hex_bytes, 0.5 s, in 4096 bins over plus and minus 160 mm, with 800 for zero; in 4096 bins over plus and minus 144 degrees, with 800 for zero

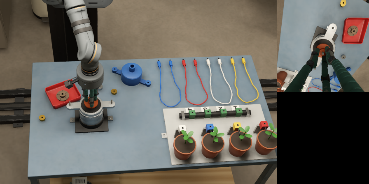R -86 1486 1018, 0 100 0, -95 1 32, 23. Camera 1634, 6 81 58, 100 -7 0

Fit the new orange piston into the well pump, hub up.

7FD801828800800800B8D
